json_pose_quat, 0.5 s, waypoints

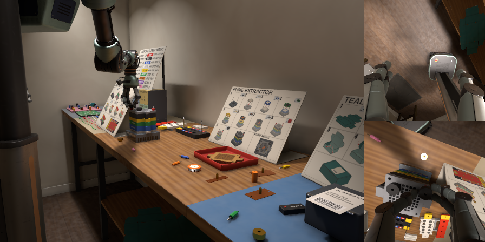R 582 -170 176, 0 0 -100, 52 86 0, 27, tips 0 -23 146, 12 21 147, -12 21 146. L 367 309 221, 0 0 -100, 0 -100 0, 126, tips 0 75 145, 12 -74 147, -12 -74 147. Base. Camera -797 -615 350, 97 13 -18, 14 -99 0
{"right": {"position": [0.582, -0.170, 0.176], "rotation": [0.001, 0.268, 0.963, 0.000], "gripper": 0.027, "thumb": [0.000, -0.023, 0.146], "index": [0.012, 0.021, 0.147], "middle": [-0.012, 0.021, 0.146]}, "left": {"position": [0.367, 0.309, 0.221], "rotation": [0.001, 1.000, 0.000, -0.001], "gripper": 0.126, "thumb": [0.000, 0.075, 0.145], "index": [0.012, -0.074, 0.147], "middle": [-0.012, -0.074, 0.147]}, "base": [0.000, 0.000, 0.000]}

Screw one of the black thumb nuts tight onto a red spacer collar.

{"right": {"position": [0.585, -0.170, 0.176], "rotation": [-0.001, -0.301, 0.954, 0.000], "gripper": 0.026, "thumb": [0.000, -0.022, 0.146]}, "left": {"rotation": [0.000, 1.000, 0.000, -0.001]}}
